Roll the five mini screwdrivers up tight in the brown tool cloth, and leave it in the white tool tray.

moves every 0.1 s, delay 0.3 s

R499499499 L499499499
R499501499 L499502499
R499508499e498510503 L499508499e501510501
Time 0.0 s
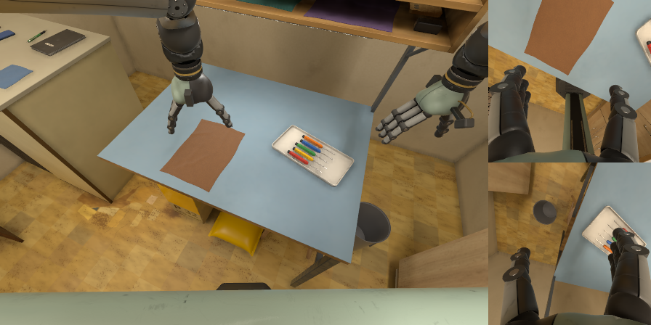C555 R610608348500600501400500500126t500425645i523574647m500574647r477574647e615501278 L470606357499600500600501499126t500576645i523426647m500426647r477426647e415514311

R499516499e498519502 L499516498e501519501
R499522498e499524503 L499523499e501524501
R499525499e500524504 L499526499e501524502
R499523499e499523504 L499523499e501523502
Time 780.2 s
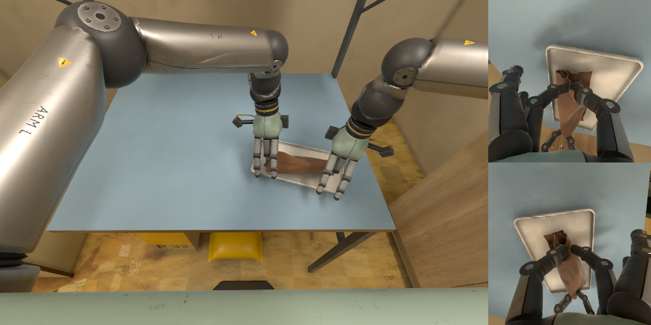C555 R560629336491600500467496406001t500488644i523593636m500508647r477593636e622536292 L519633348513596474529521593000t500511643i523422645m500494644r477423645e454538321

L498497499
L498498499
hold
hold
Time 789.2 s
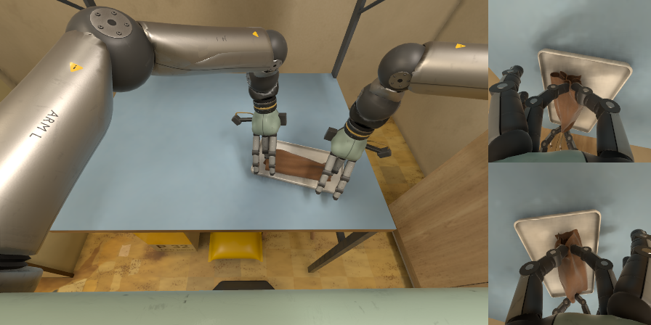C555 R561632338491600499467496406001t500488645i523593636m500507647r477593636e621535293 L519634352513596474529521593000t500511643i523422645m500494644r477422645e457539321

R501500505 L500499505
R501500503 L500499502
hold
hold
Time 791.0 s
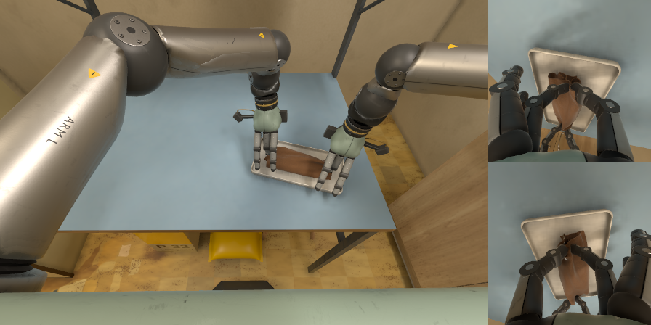C555 R562634341491600500467496406001t500488644i523593636m500507647r477593636e620536295 L520635356513596474529521593000t500511643i523422645m500494644r477422645e461540320

Rm500492497
Rt500501499i500503498m500498498r500503498
Rt500496500i500507495m500505499r500507494
Rt500494500i500508494m500508500r500509493
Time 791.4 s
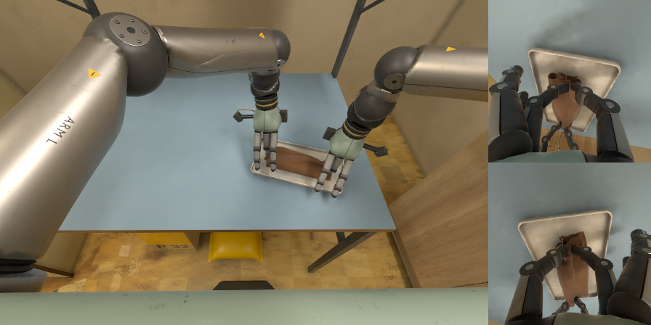C555 R562634341491600500467496406001t500488645i523593636m500507647r477593636e620536295 L520635356513596474529521593000t500511643i523422645m500494644r477422645e461540320

Rt500494501i500507495m500509501
Rm500506501
hold
Rt500499500
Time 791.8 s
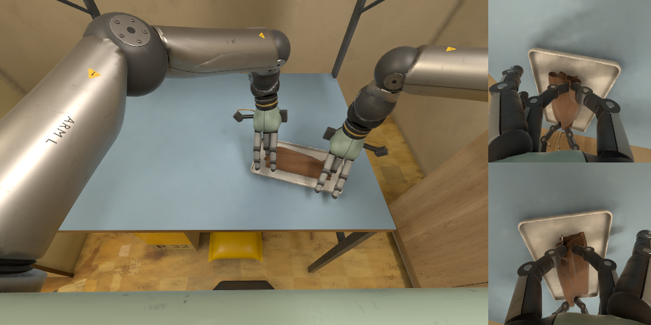C555 R562634341491600500467496406010t500485644i523600631m500512646r477601631e620536295 L520635356513596474529521593000t500511643i523422645m500494644r477422645e461540320

Ri500502498
Ri500502498
Rm500499500
hold
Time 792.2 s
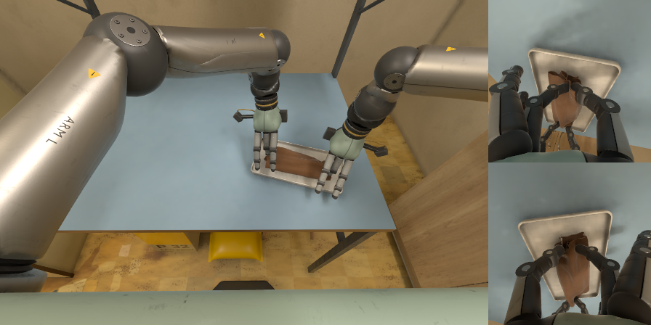C555 R562634341491600500467497406017t500482645i523601631m500517647r477603629e620536295 L520635356513596474529521593000t500511643i523422645m500494644r477422645e461540320

R500499498
R502497498
R503496498
R503495498
R503494497
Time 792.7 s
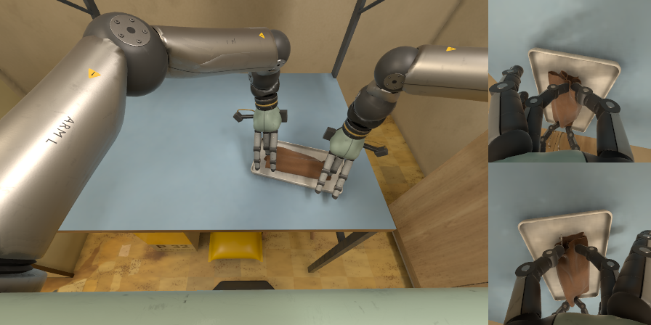C555 R562634340491600500467496406016t500482645i523601631m500516647r477603629e620536294 L520635356513596474529521593000t500511643i523422645m500494644r477422645e461540320

R503492497
R503491498
R503491498
R502490498e500493498
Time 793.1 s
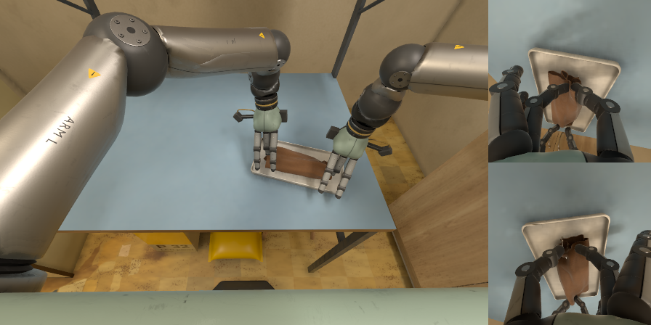C555 R564633340491600500467497406016t500482645i523601631m500516647r477603629e621536293 L520635355513596474529521593000t500511643i523422645m500494644r477422645e461540320

R502488498
R501489499
hold
R499498499
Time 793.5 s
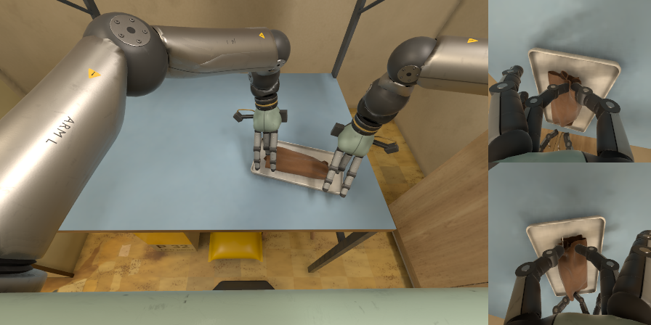C555 R565629339491600500467497406016t500482645i523601631m500516647r477603629e622534291 L520635356513596474529521593000t500511643i523422645m500494644r477422645e461540320

hold
hold
hold
hold
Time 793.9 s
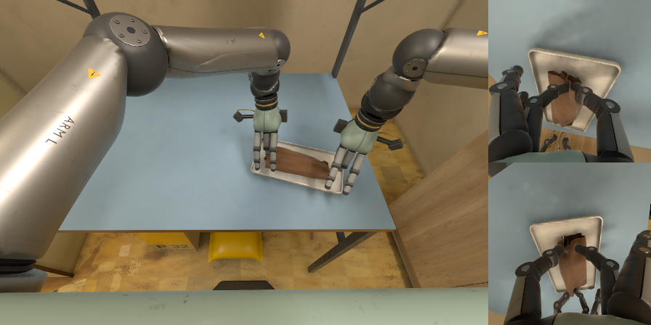C555 R566627339491600500467497406016t500482645i523601631m500516647r477603629e623532290 L520635356513596474529521593000t500511643i523422645m500494644r477422645e461540320

hold
R502503501496499500500t500502500i500502498m500498500
R504507503491498500500t500503499i500501499m500495498r500499501
R504509503490498500500t500501500i500502498m500498500r500499500
R502509503491498501500t500503499i500502498m500495498
R501508502494499500500t500501501i500503497m500501501r500501499
R500507501496499500500t500501500r500504496
